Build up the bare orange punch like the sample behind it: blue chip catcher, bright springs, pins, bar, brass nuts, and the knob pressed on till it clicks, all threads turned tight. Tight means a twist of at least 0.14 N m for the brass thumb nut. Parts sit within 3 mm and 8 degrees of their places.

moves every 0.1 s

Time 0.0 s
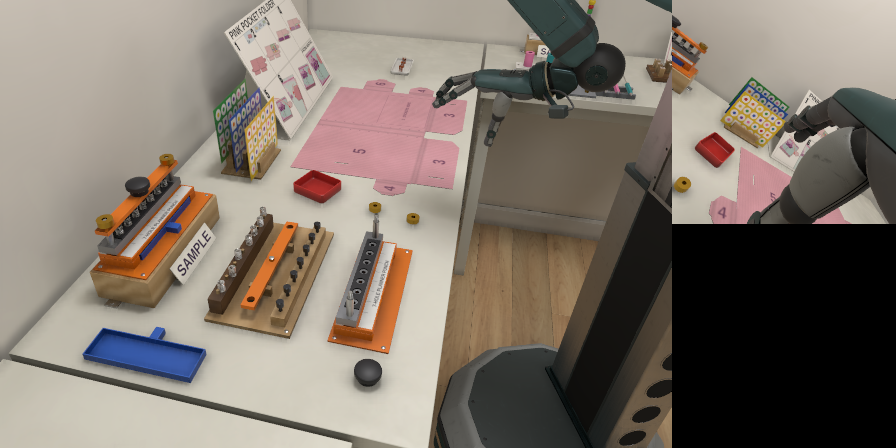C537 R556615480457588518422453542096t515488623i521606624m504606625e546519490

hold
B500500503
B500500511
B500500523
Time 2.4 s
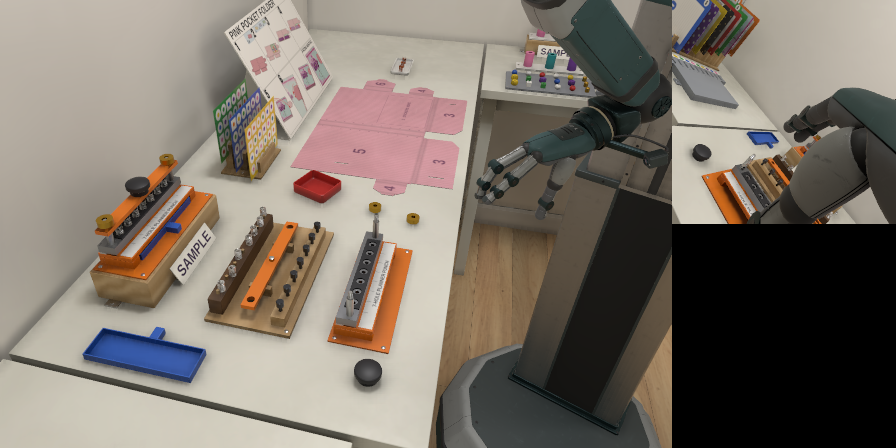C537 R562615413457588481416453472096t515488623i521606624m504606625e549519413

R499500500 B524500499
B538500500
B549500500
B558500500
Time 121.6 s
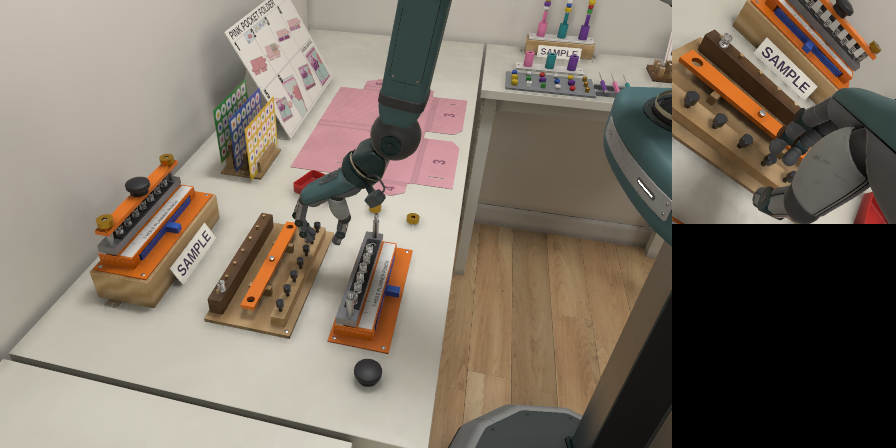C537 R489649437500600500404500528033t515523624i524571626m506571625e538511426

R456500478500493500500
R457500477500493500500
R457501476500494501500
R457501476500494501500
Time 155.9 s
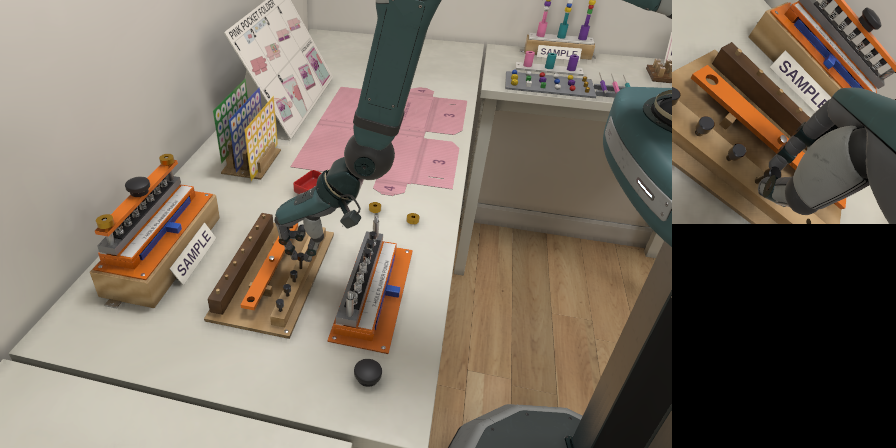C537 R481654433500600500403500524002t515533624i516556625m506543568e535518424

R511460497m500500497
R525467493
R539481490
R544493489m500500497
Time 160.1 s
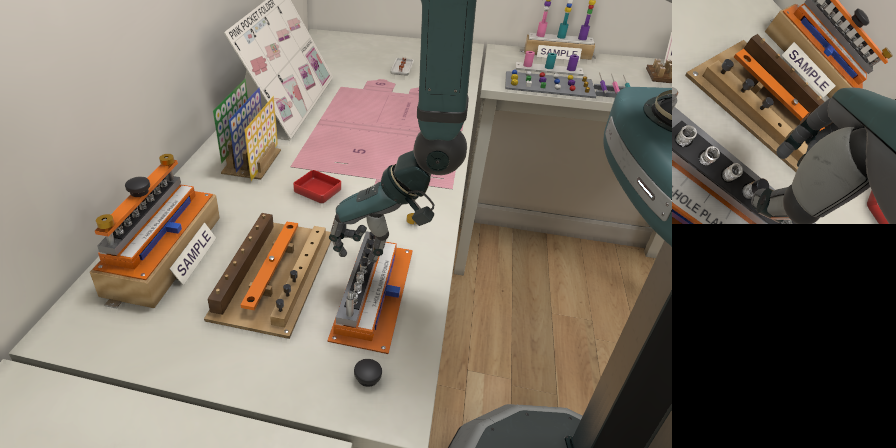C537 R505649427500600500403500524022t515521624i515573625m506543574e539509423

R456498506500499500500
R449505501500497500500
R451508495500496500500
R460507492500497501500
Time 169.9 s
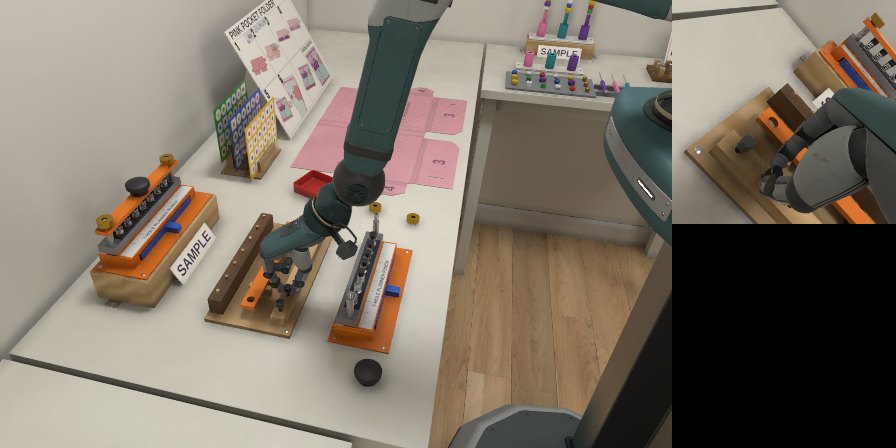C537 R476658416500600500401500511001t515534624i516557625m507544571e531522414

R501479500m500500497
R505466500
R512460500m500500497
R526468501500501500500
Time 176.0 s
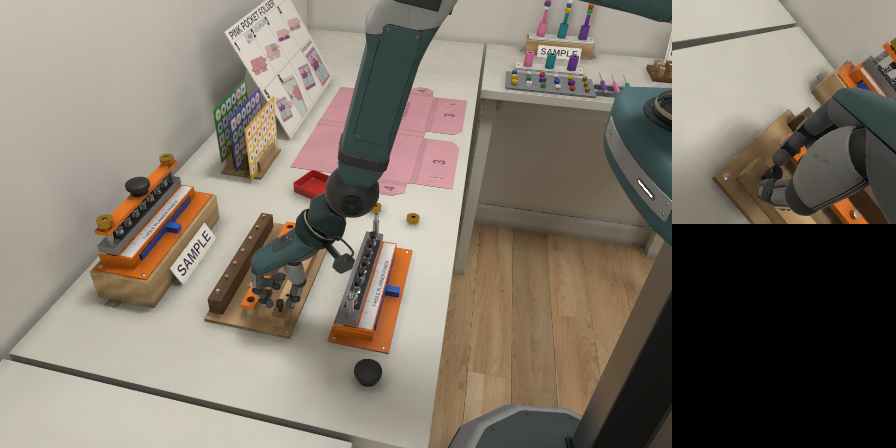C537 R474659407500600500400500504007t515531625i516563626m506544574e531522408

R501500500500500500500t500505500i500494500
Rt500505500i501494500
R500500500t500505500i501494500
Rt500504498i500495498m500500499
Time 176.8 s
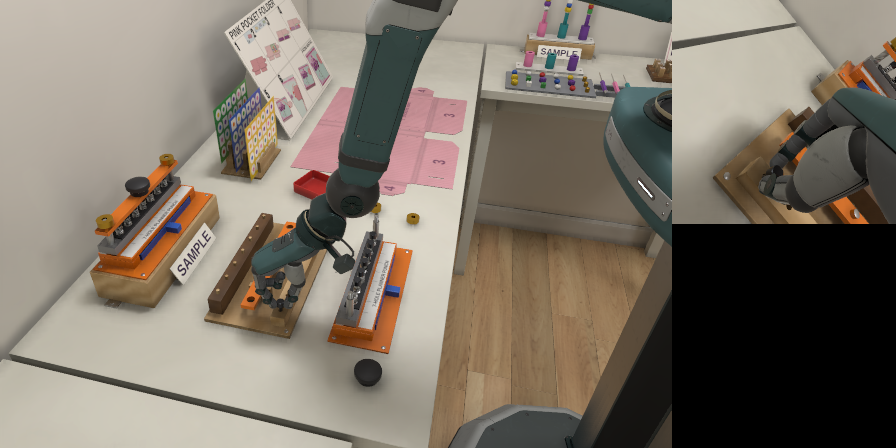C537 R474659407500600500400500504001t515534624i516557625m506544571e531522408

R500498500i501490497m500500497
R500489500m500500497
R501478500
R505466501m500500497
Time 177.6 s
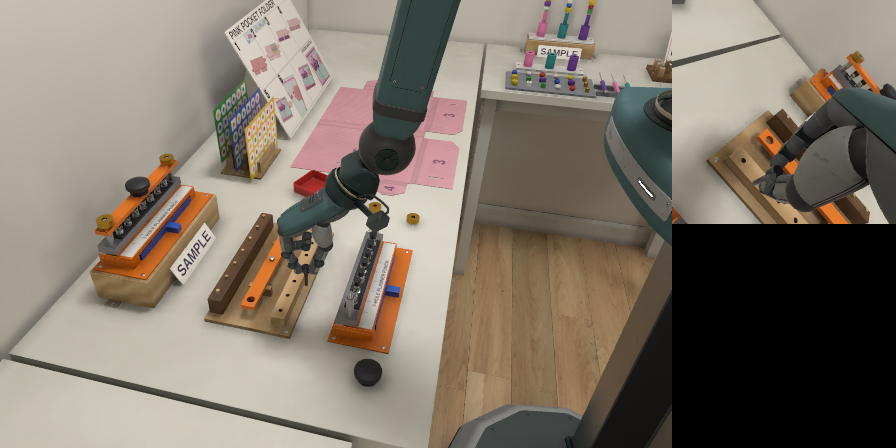C537 R487641409499600500400499506001t515535624i516558626m506544565e539505409

R544500503500501499500
R535503500m500501498
R524503497
R513502497
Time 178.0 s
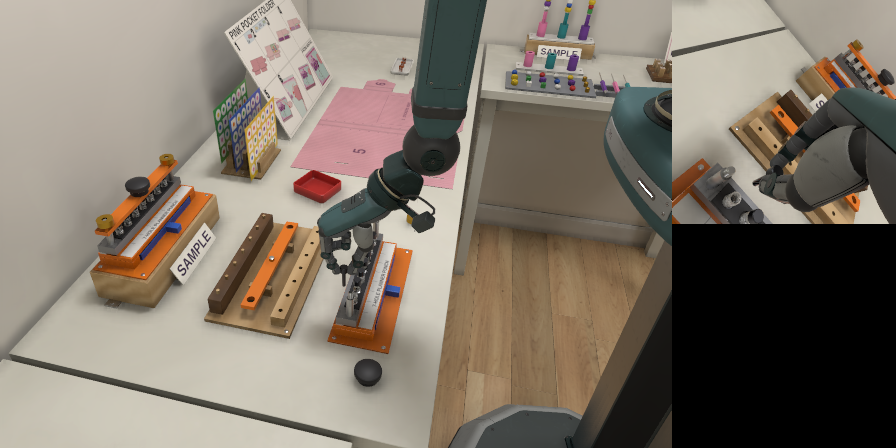C537 R501642408500600500400500507002t515535624i516558626m506545563e541502410

R506501498
hold
hold
hold
R504503499500499500500
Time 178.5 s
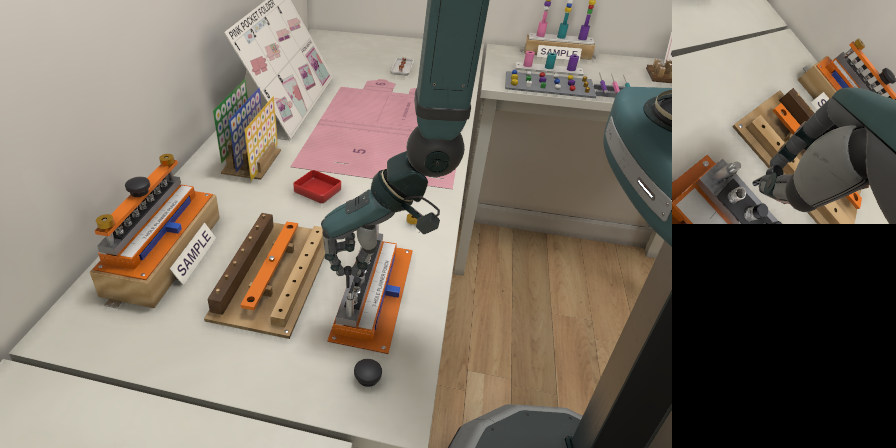C537 R501642408500600500400500507002t515535624i516558626m506545562e541502409

R507505497
R507508497
R504510498
R501512500
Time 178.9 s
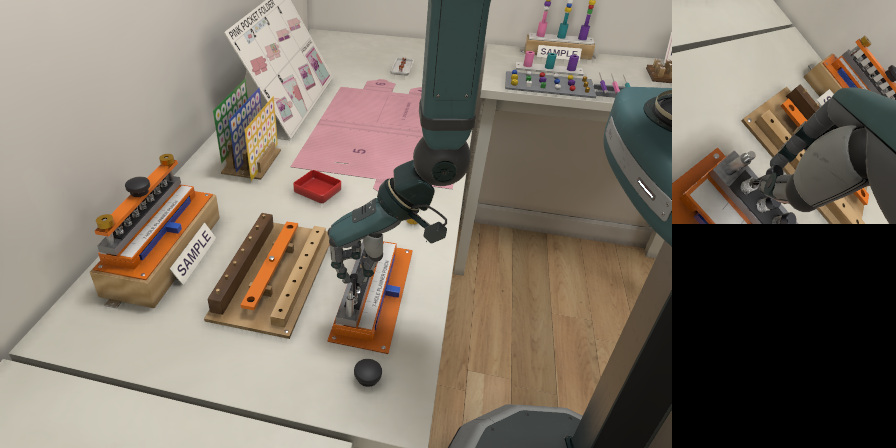C537 R504646407500600500400500506002t515535624i516558626m506545562e539505409

R500513500
R500511500
R500509500
R500510501
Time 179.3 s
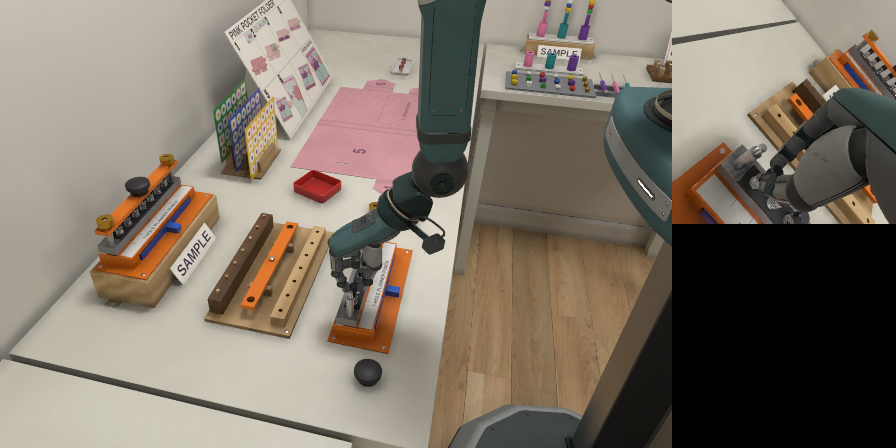C537 R504650407500600500400500506002t515535624i516558626m506545562e537509409

R501511501
R500507500
hold
R500500500
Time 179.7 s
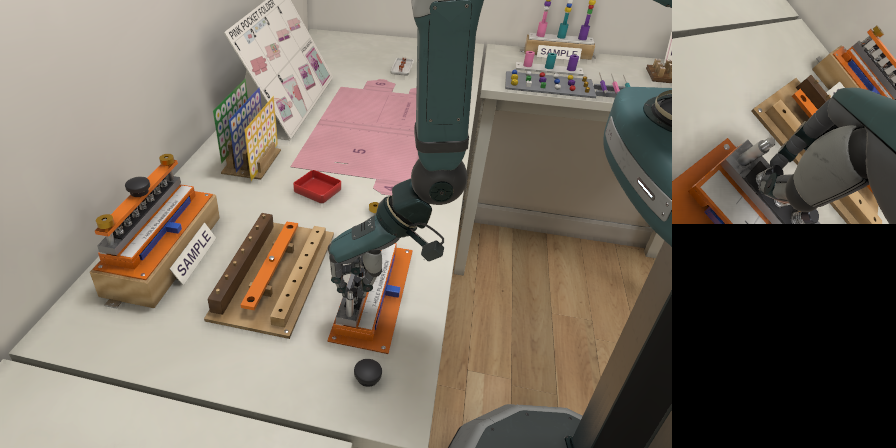C537 R504653407500600500400500506002t515535624i516558626m506545562e535512409

hold
Rt501508498i501492498
Rt500503499i500497499
Rt500499500i500501500
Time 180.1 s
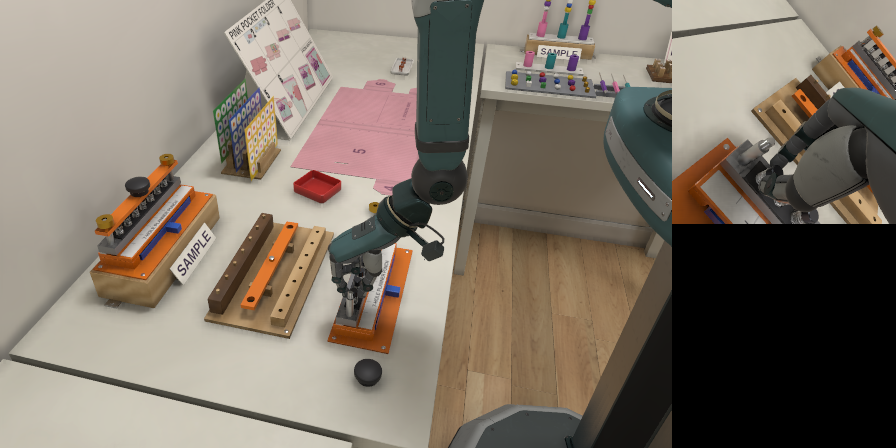C537 R504653407500600500400500506003t515534624i516558626m506545562e535512409

Rt500497500i500503500
Rt500495500i499505500
Rt500486500i499515499m500499505
Rt500489500i499513499m500499504
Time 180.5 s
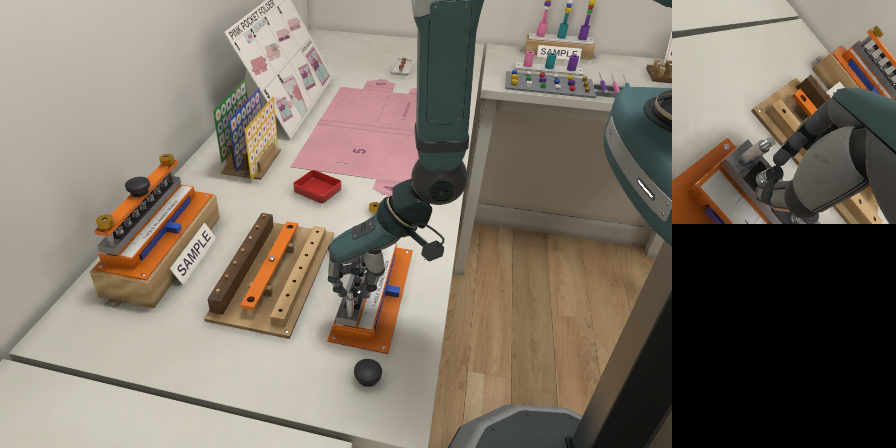C537 R504653407500600500400500506016t515525625i515568626m507544565e535512409

Rt500493500i500508500m500499508
Rm500500506
Rm500500506
Rm500499503
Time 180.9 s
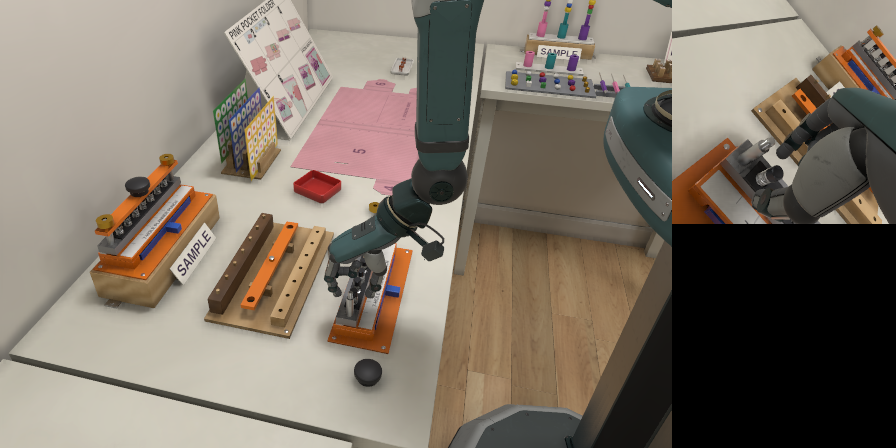C537 R504653407500600500400500506022t515521625i515573626m507544572e535512409

Rm500500502
R500498500m500500502
R499490500
R496482503
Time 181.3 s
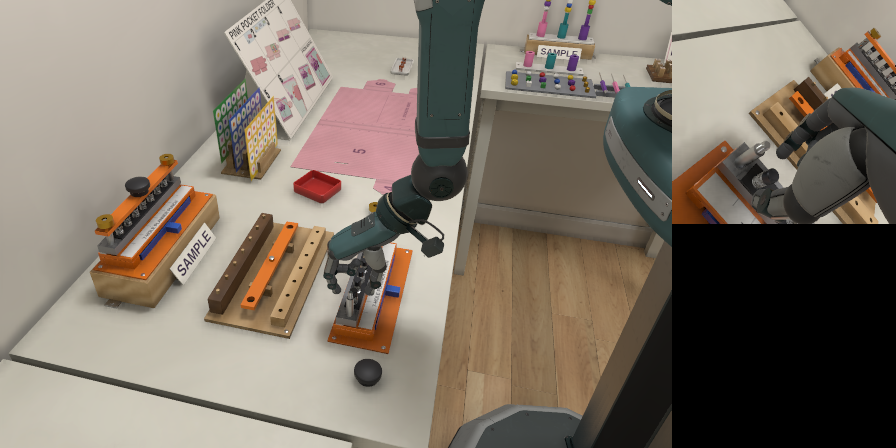C537 R503650407500600500400500506022t515521625i515573626m507543574e536511409

R484483514500503500500
R471490525500506500500
R461496533500507500500
R459499535500507500500
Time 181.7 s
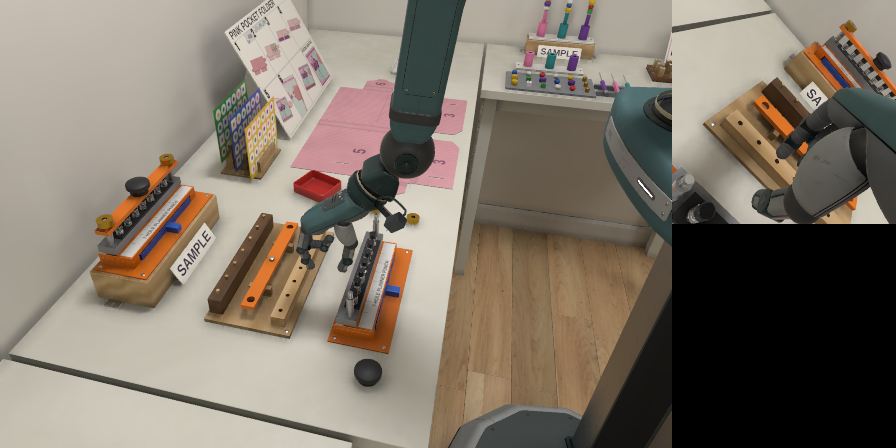C537 R491647418500600500401500514022t515521625i515573626m507543574e538507414

R459500536500506500500
R458500536500506500500
R459502536500505500500
R463506533500505501500
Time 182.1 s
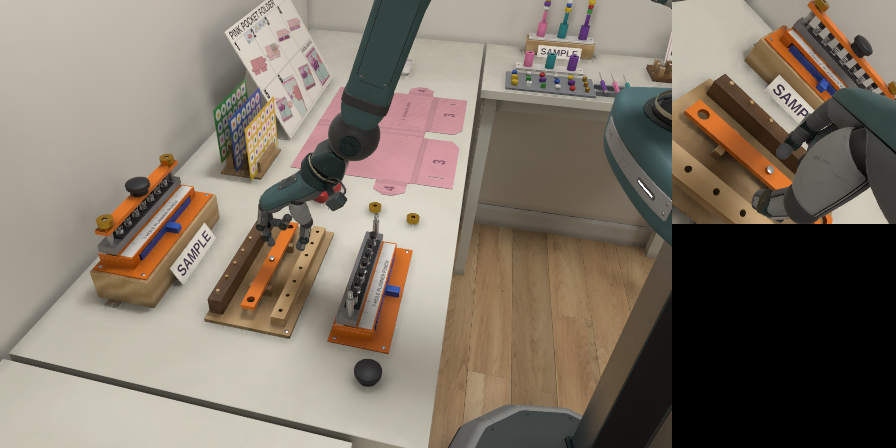C537 R473647432501600500402501522022t515521625i515573626m507543574e536513421

R475514523
R487519513
R495514505
R499506502500500501500
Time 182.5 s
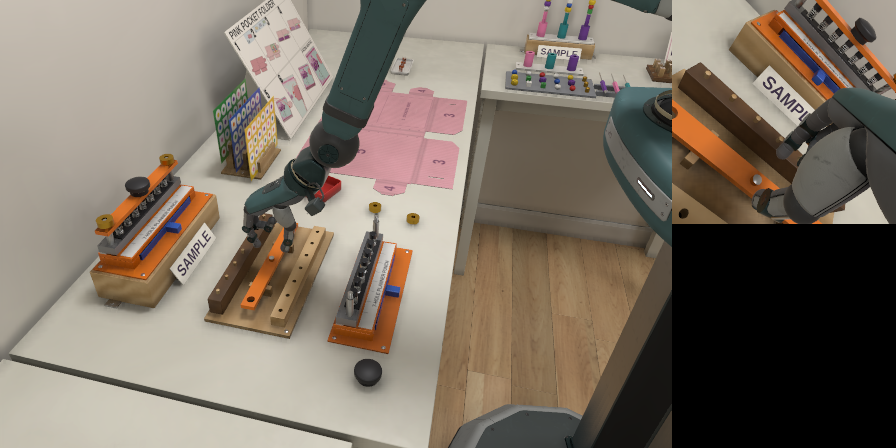C537 R468653437500600500403500524022t515521625i515573626m507543574e534521424

hold
R501500501500500500500
hold
hold
R500506499
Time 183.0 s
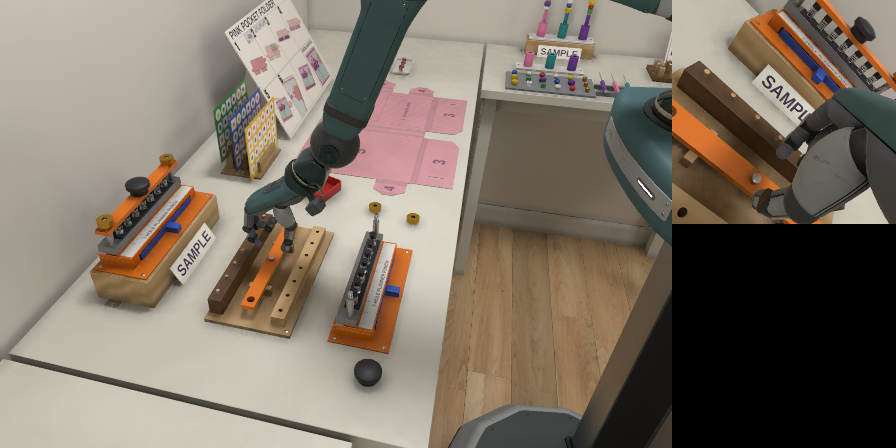C537 R468653437500600500403500524022t515521625i515573626m507543574e534521425

R500512498
R500515499
R500515499
R500514500
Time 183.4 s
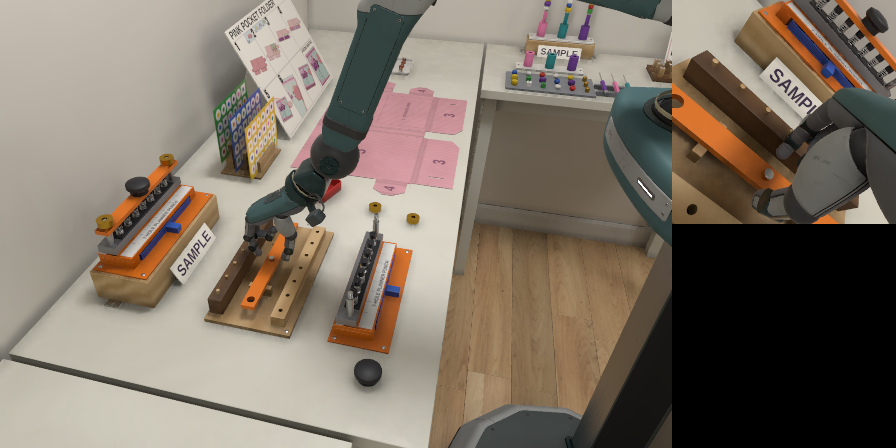C537 R468659437500600500403500524022t515521625i515573626m507543574e532526425

R499512500
R500507500
hold
hold
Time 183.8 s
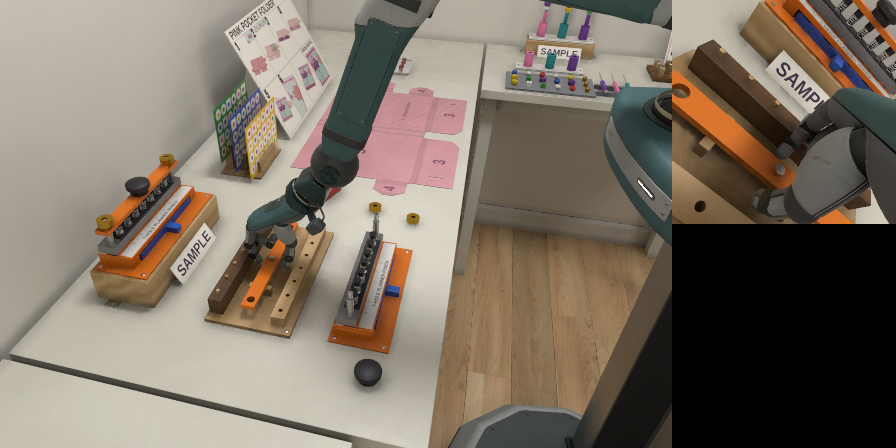C537 R468662437500600500403500524022t515521625i515573626m507543574e531529425

Rt500506500i500494500
hold
Ri500493500
Rt500505500i500493500
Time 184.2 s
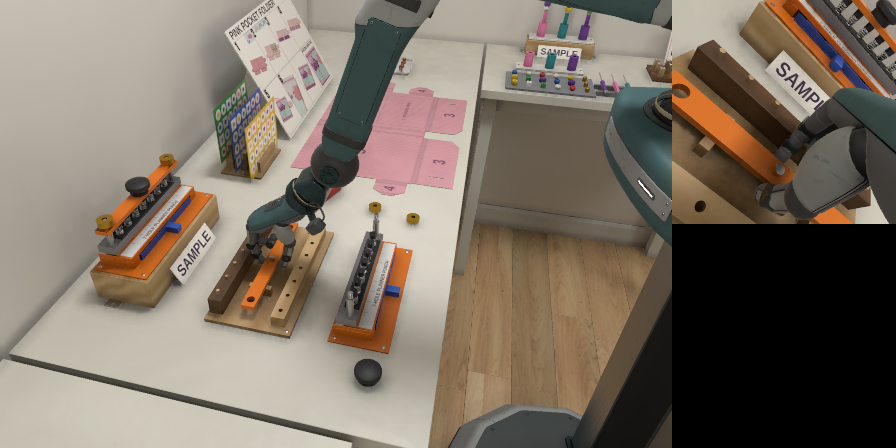C537 R468662437500600500403500524013t515527625i515566626m507543574e531529425

Rt500505500i500493500
Rt500505500i500497500
Rt500505499i501493498m500500499
Rt501512496i502486495m500500497
Rt502520493i504478492
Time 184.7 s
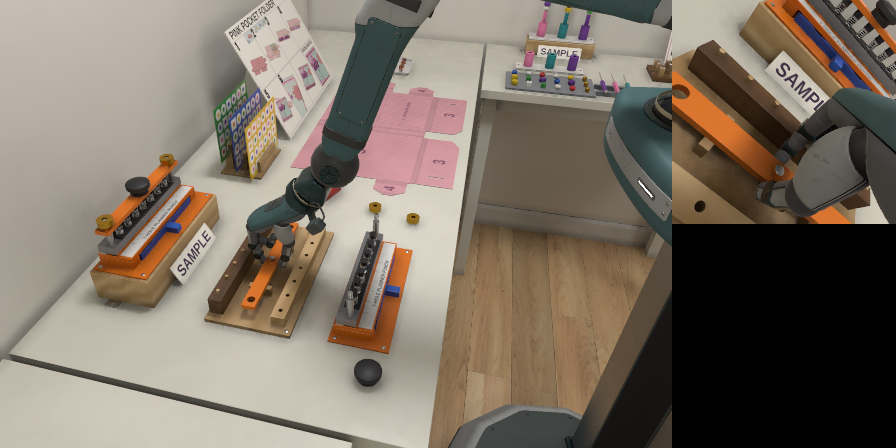C537 R468662437500600500403500524010t515528625i515563626m507544574e531529425

Rt502521493i504479492m500500497
R500498500t502522493i504479492m500500497
R500488500i503478492m500500497
R501475500m500500497
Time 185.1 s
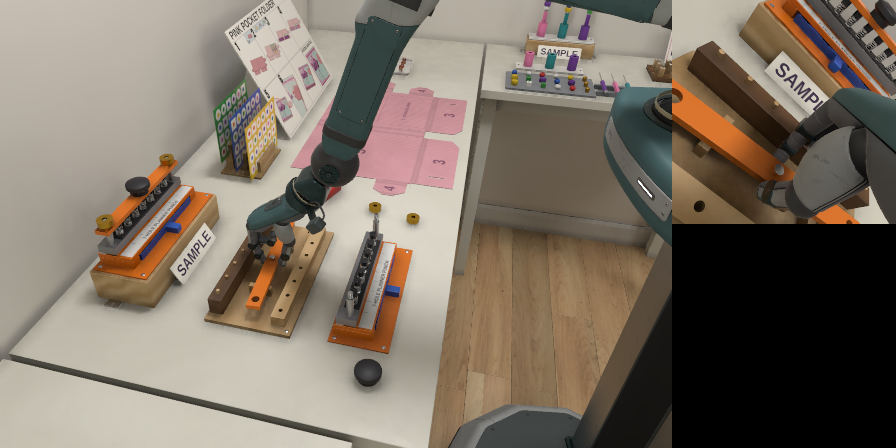C537 R468661437500600500403500524009t515529624i517562626m507544570e531527425

R505460499m500500497
R512453497
R528460492t503522493i504479492m500500497
R544475488
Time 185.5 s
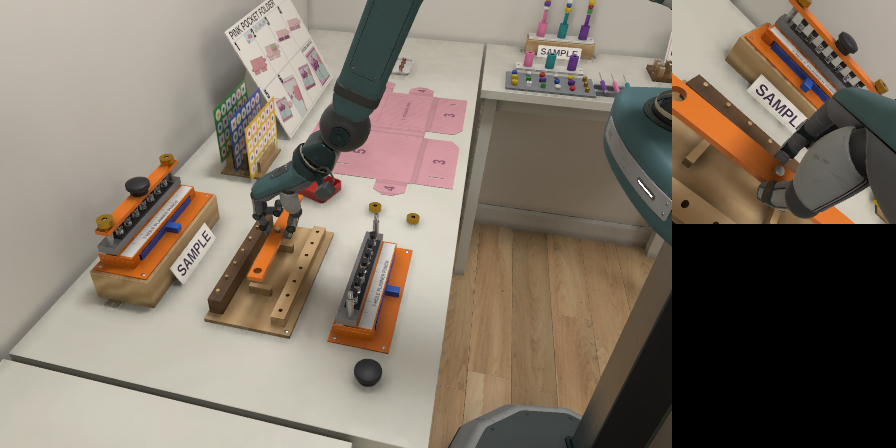C537 R474644435500600500403500524009t515529624i515562626m507544567e538511423

R553489486m500500497
R555496486
R555500485
R553501486m500501499
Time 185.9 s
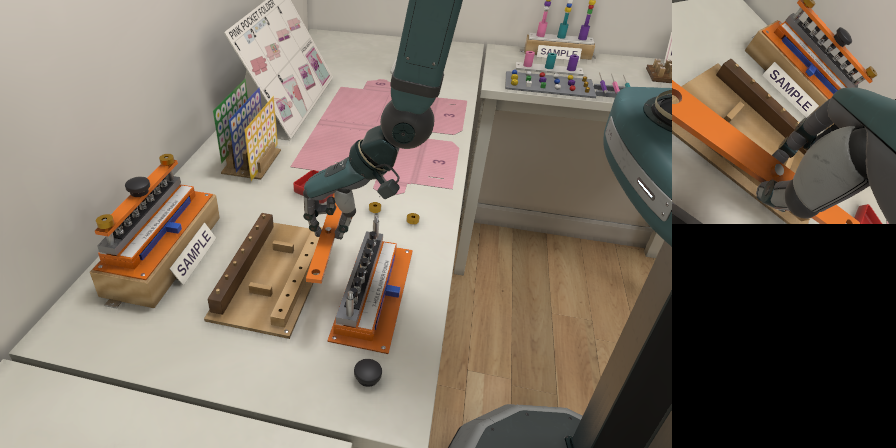C537 R496641429499600500403499524009t515529624i517562626m507544564e543502422

R540506490
R524509494
R511508497
R505505498
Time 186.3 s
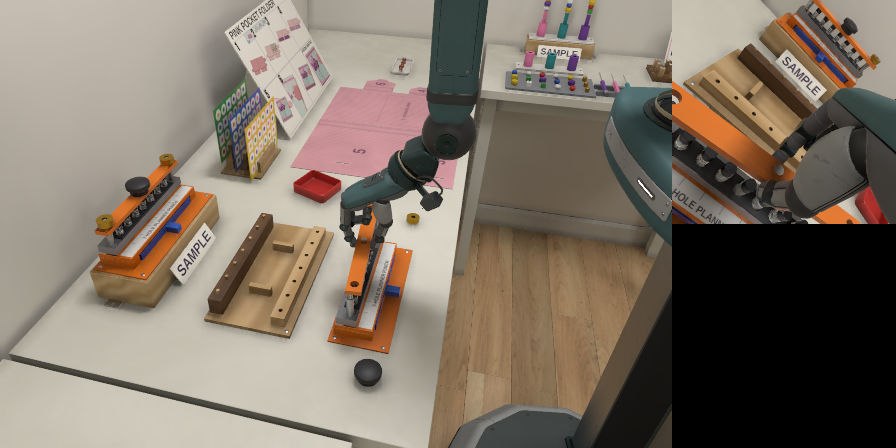C537 R508644426500600500403500524009t515529624i517562626m507545563e542503422

Rt504522493
hold
hold
R500501500499502501500
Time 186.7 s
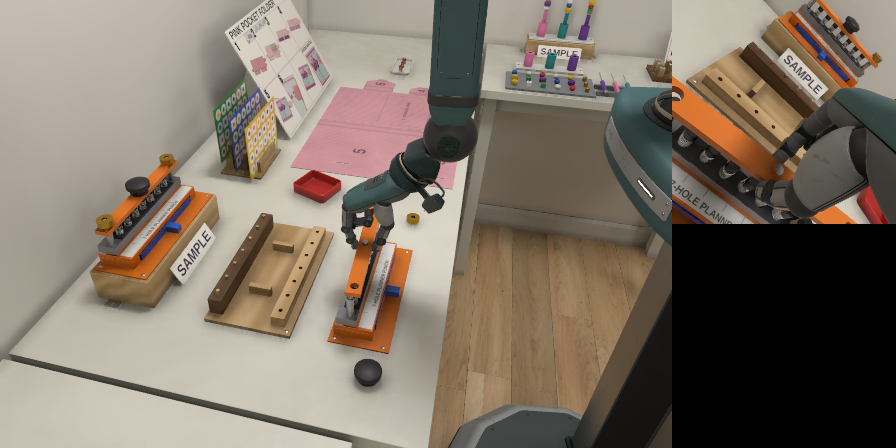C537 R509644426500600500403500524009t516529624i517562626m507545563e542503422

R500503501497505503500
R501505502496507505500
R500505501497505503500
R500505500499502501500
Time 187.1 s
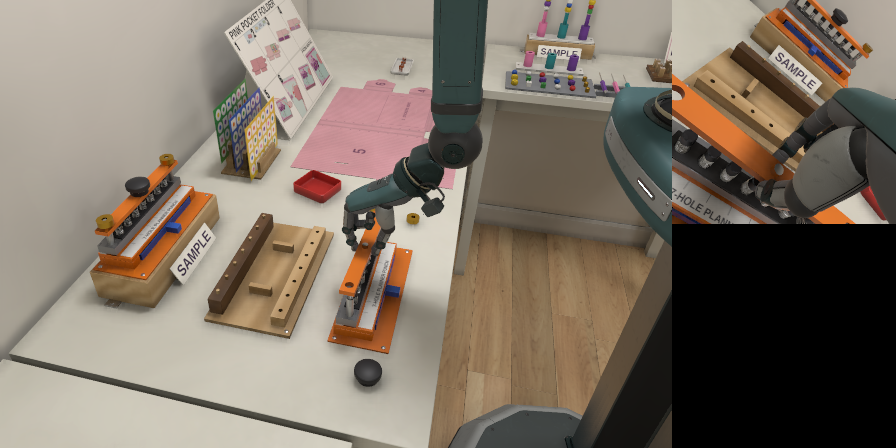C537 R509646426495600496405497531009t516529624i517562626m507545563e540506423

R500505500
R501506500
R500506501
R500506500
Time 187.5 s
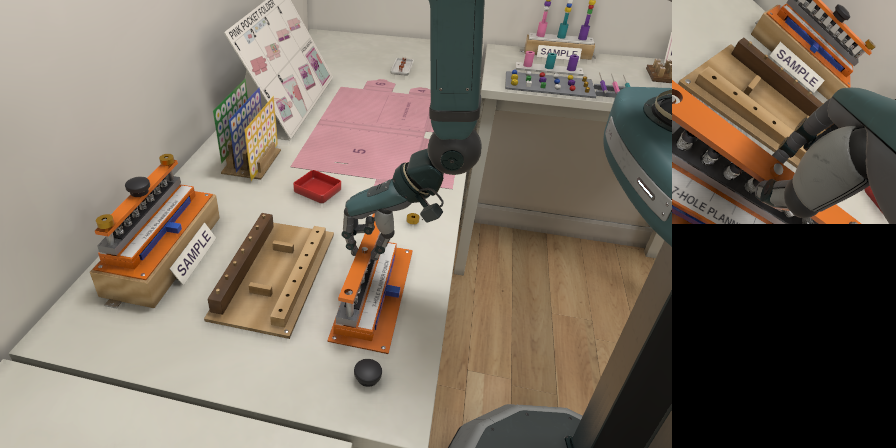C537 R509648426495600496405497532009t516529624i517562626m507545563e539509423

R500505500t504522493
R500505500
R500504500
R500500500
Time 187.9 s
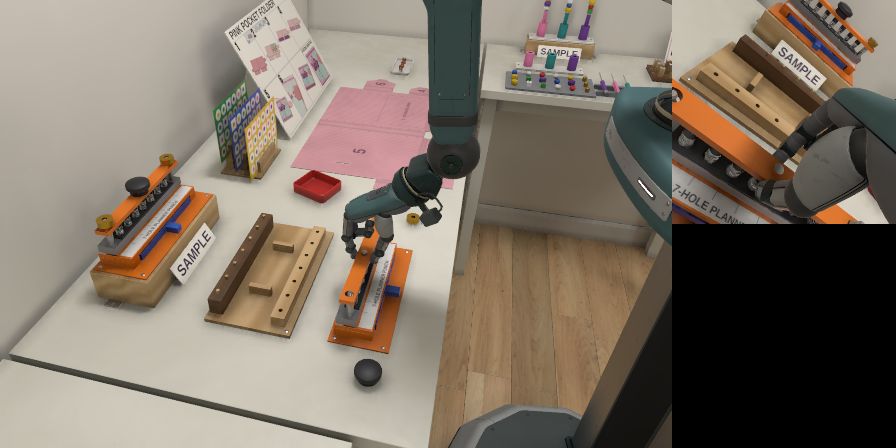C537 R509650426495600496405496531009t516529624i517562626m507545563e538511424

hold
R500500500
hold
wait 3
R500501501
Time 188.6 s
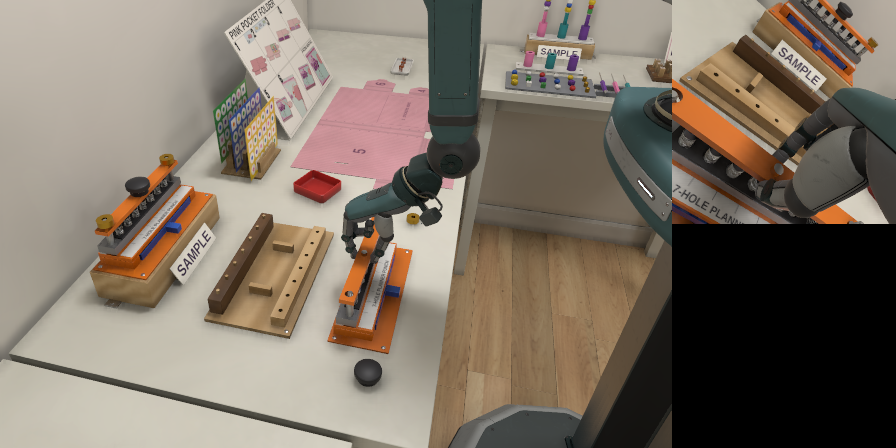C537 R509650426495600496405497531009t516529624i517562626m507545563e538510423

R499502501
R500503501
hold
R501503500t505522493
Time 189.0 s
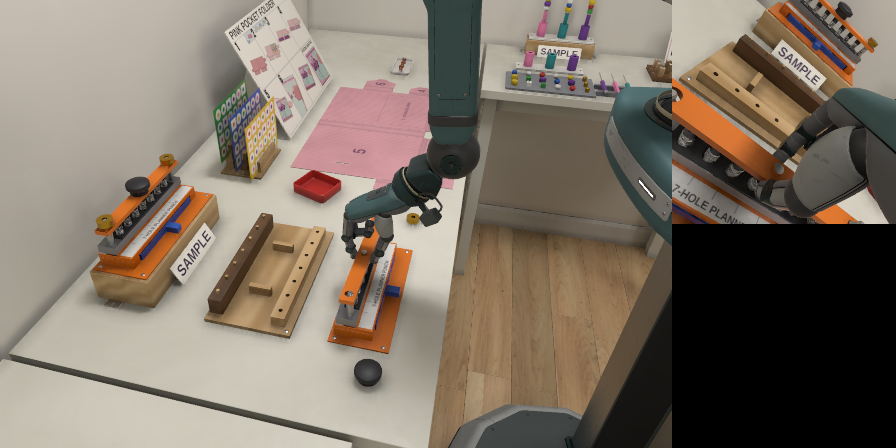C537 R509650427495600496405497531009t516529624i517562626m507545563e538511424

R502503500
hold
R501502500
R500502500
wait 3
R499503501
R500503501
R502502500
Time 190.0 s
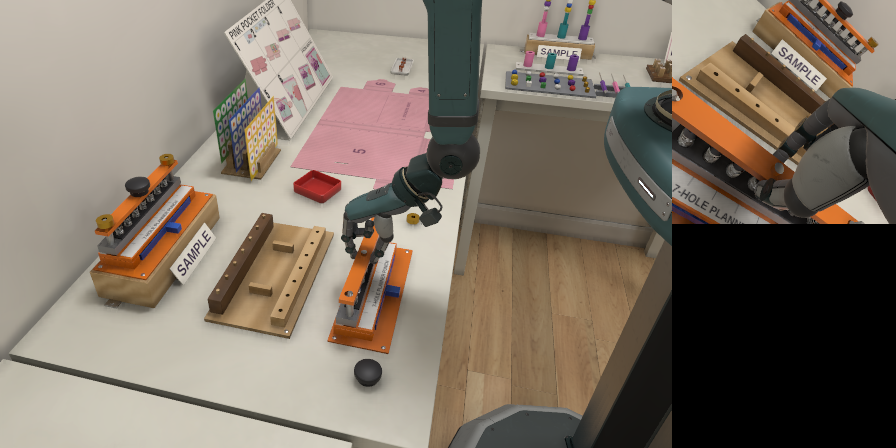C537 R509650426495600496405497531009t516529624i517562626m507545563e538511424

hold
R500503500
hold
hold
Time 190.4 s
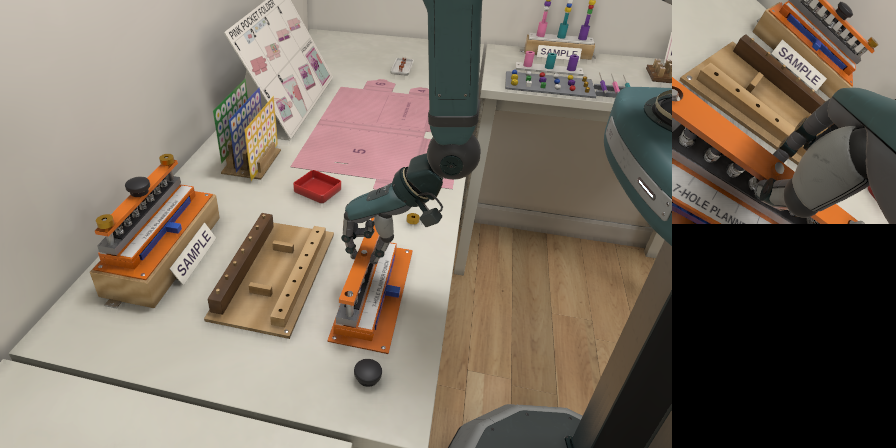C537 R509650426495600496405496531009t516530624i517562626m507545563e538511424

R500502501
R499502501
R500503500
R502502500
R501502500
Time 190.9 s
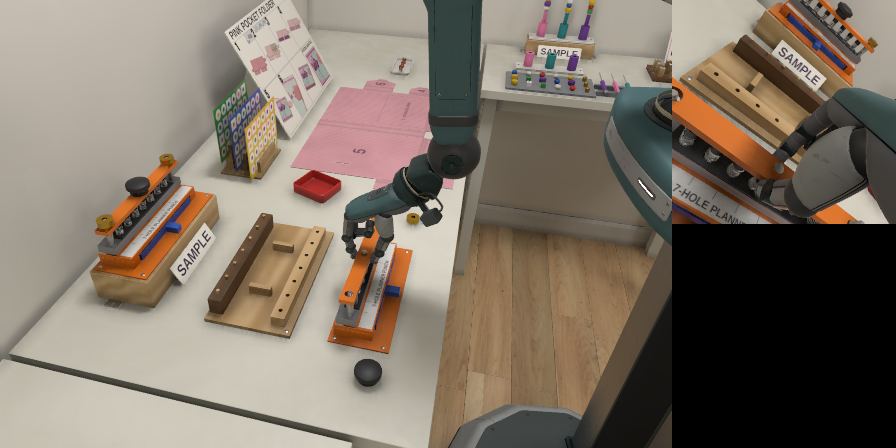C537 R509650426495600496405496531009t516530624i517562626m507545563e538511424

hold
R500502501
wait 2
R500501501
R500500501501499500500
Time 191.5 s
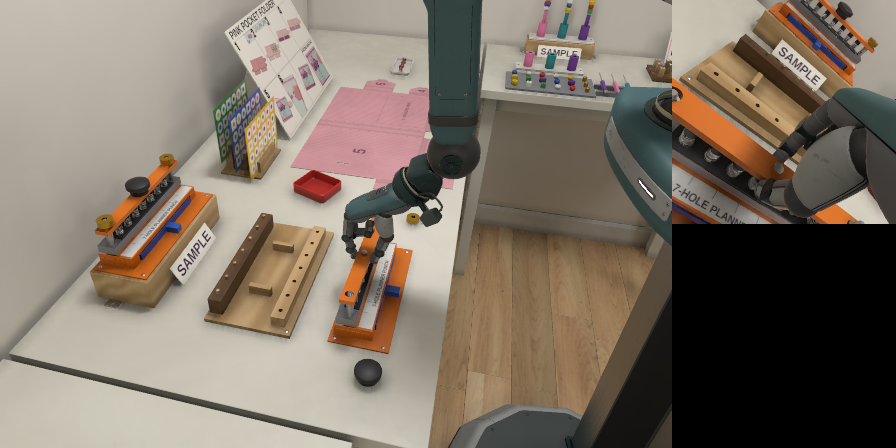C537 R509650426495600496405497531009t517529624i517562626m507545563e538510424

hold
hold
R500499501
R500498501
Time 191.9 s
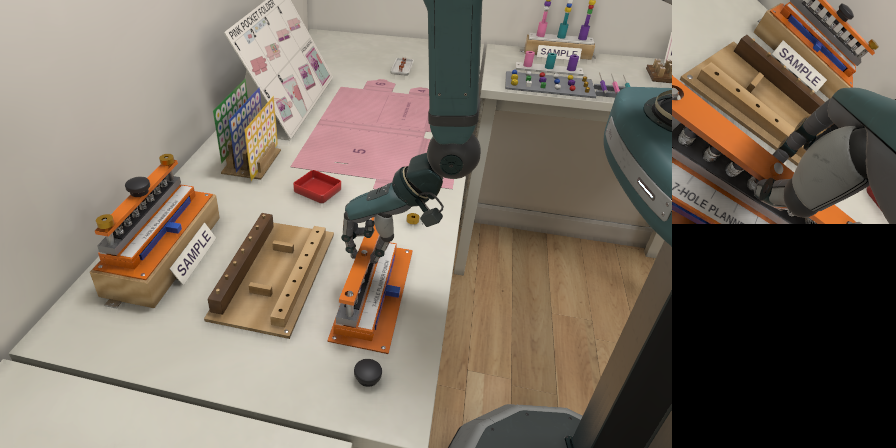C537 R509650427495600497405496530009t517529624i517562626m507545563e538510424

hold
hold
hold
R501500500
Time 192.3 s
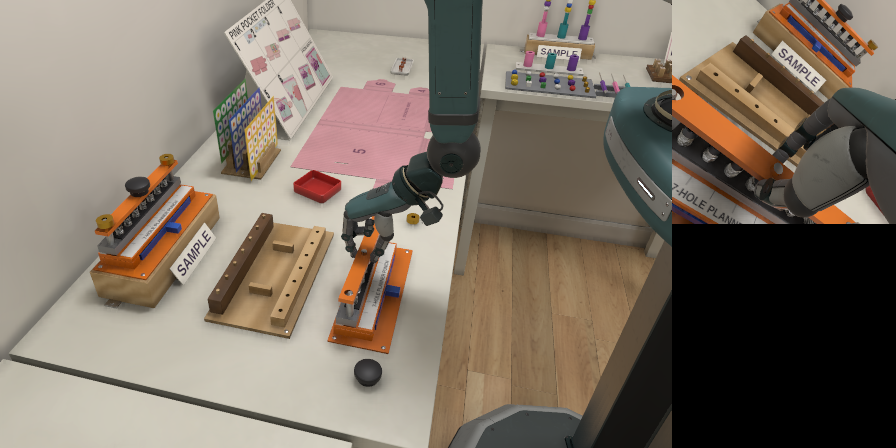C537 R509649427495600497405496530009t517529625i517562626m507545563e538510424

hold
hold
R501499500
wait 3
R500501501t506522493
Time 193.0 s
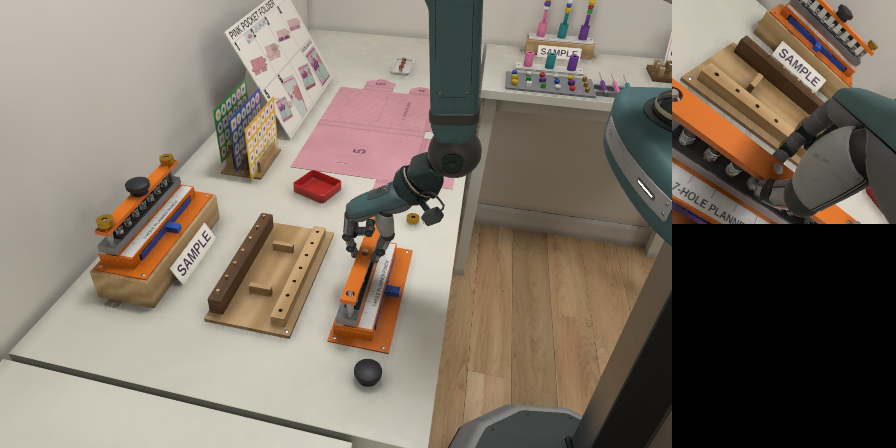C537 R509649426495600497405496530009t517529624i517562626m507545563e538510423

R500503501
R500504500
R501503500
R501502500
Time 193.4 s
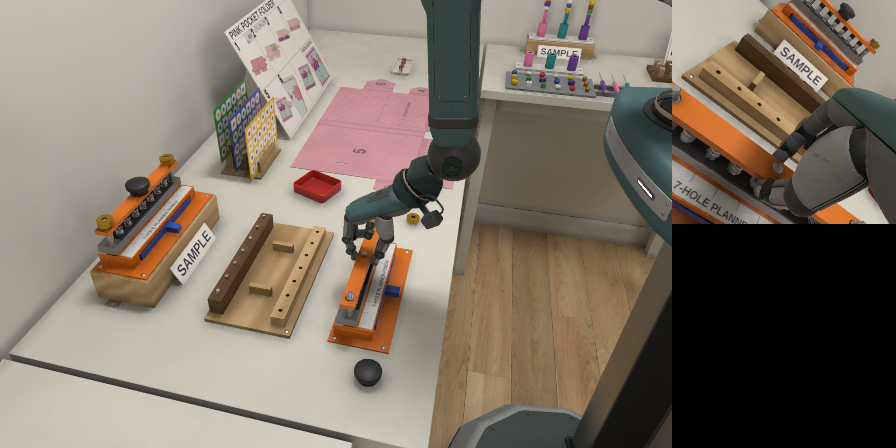C537 R509651426495600497405496530009t517529625i517562626m507545563e538511424

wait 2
Rt505520493
Rt502510497i500490497
Rt500499500i500501500
Rt500498500i500502500
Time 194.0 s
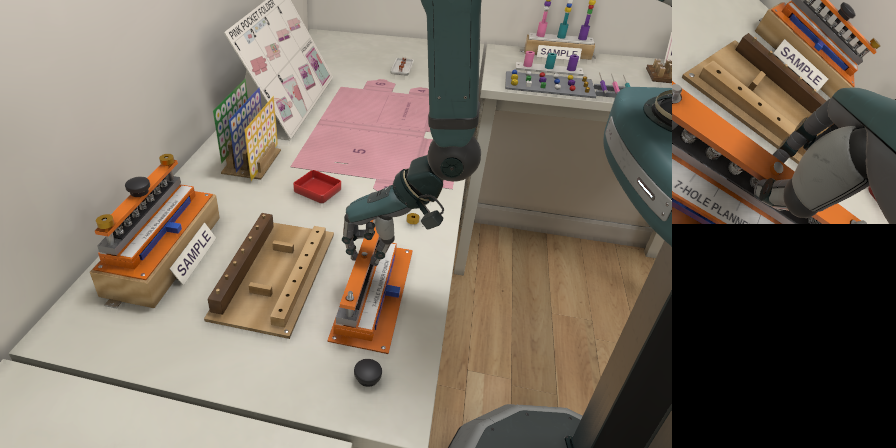C537 R509651426495600497405496530010t517529624i517564626m507545563e538511424

Rt501496500i501504500
R500500501t500489500i500511499m500499503
Rt499489500i499511499m500499507
Rt498494500i498507500m500498507
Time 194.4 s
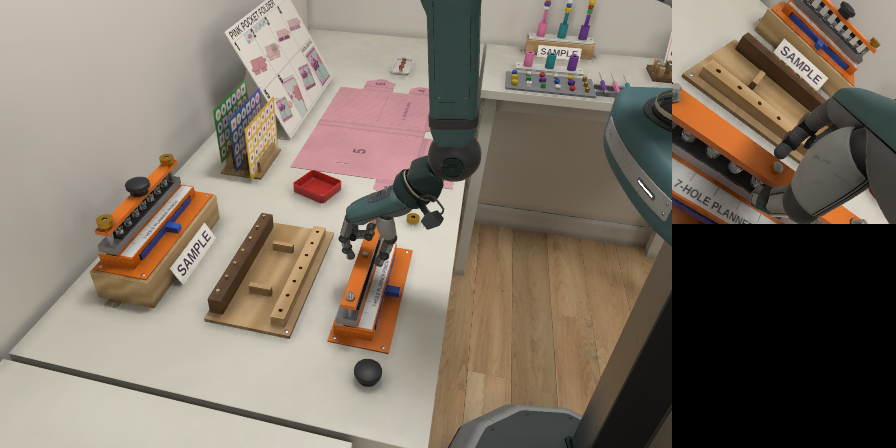C537 R509651426495600497405496530023t517520625i517573626m507544566e538511424

Rm499500506
Rt499501500i499499500m499500505
hold
R500494501m500500502
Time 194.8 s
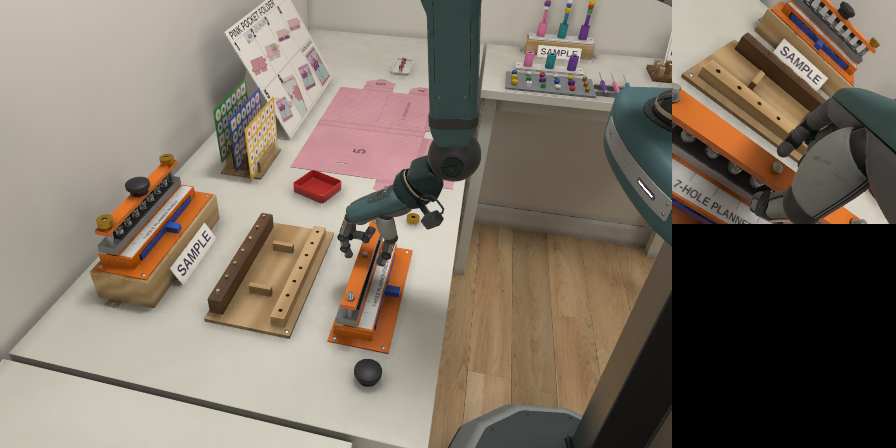C537 R509651427495600497405496531025t515519625i515575626m506543573e538511424

R500484501
R502478511500503500500
R504478526500507499500
R505485541501510499500
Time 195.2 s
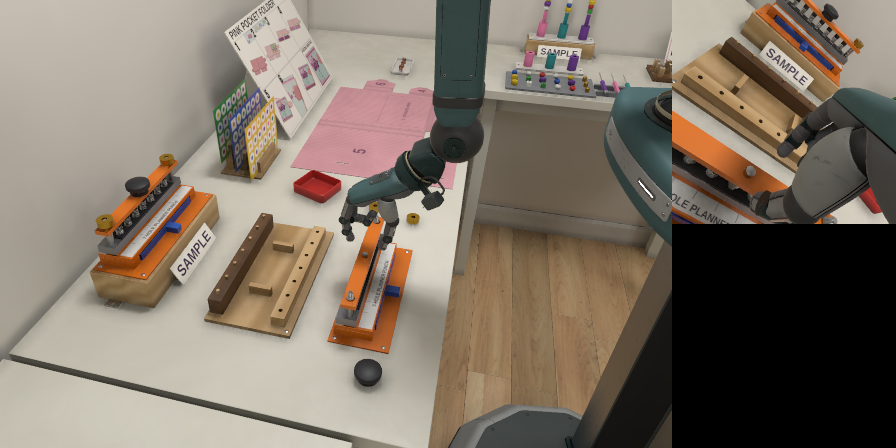C537 R510643431495600497406496535025t515519625i515574625m506543574e543504426

R507493551501511499500
R508499555501512498500
R508500556501512498500
R508500556501512498500
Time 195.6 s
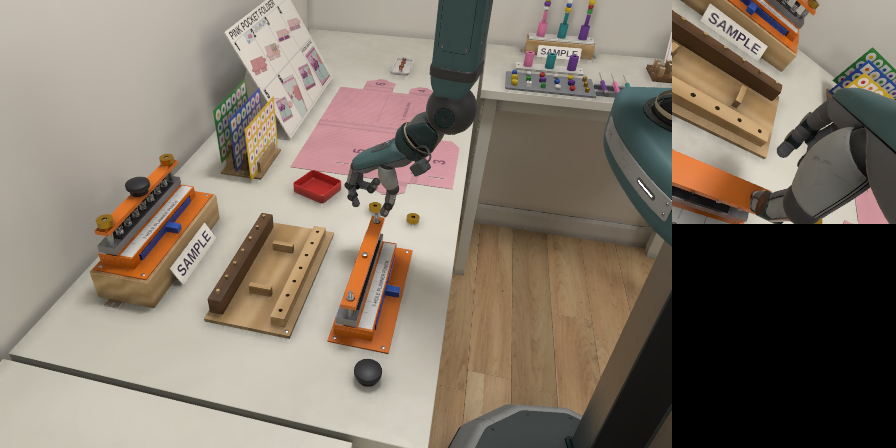C537 R512642453497600499413498550025t515519625i515574625m506543574e549502438

R509500556501511499500
R509503555501511499500
R509508554501510499500
R507518547501508499500
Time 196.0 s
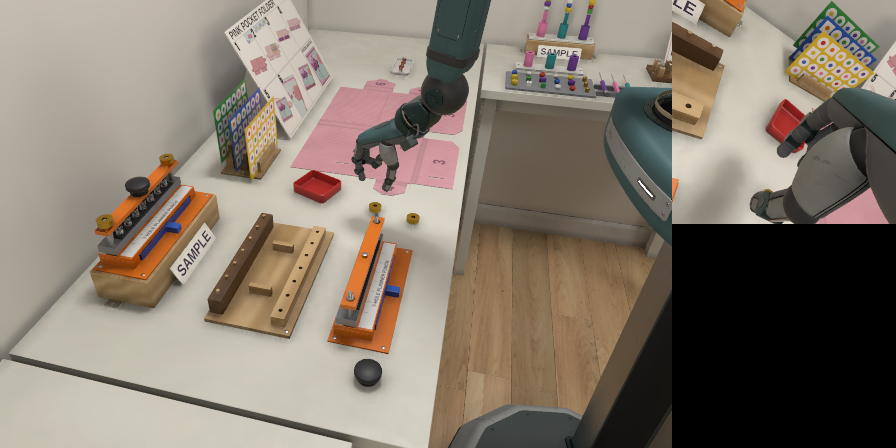C537 R515643475498600500422499563025t515519625i515574625m506543574e555504449

R506529538500506499500
R505536526500504499500
R503537514
R502526506501501500500
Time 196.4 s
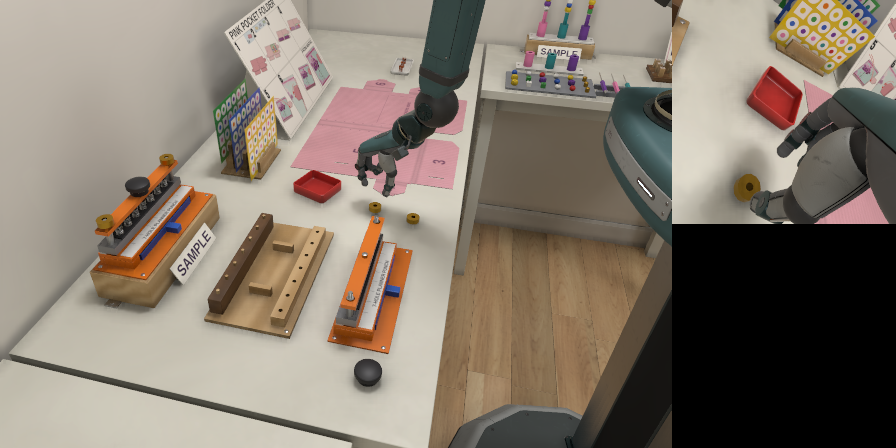C537 R517657487500600499427500568025t515519625i515574625m506543574e553518458

R502512502
hold
hold
R500501500
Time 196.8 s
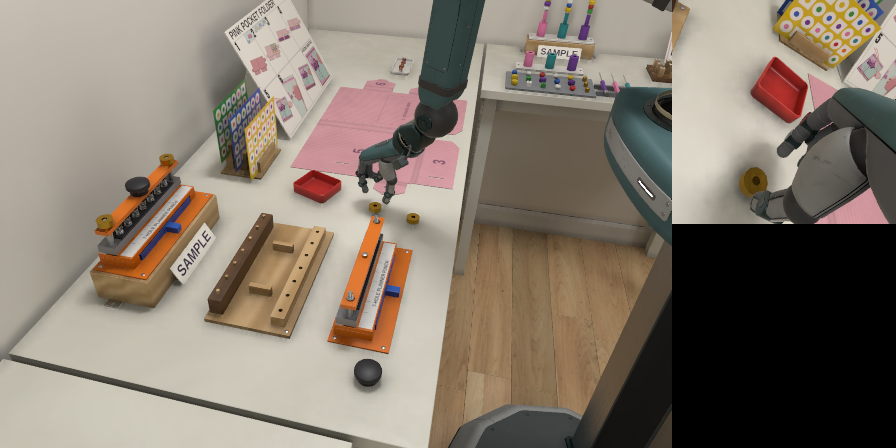C537 R517660487500600500427500568025t515519625i515574625m506543574e553521459

R500507498
R501514497
R501517498
R500516499
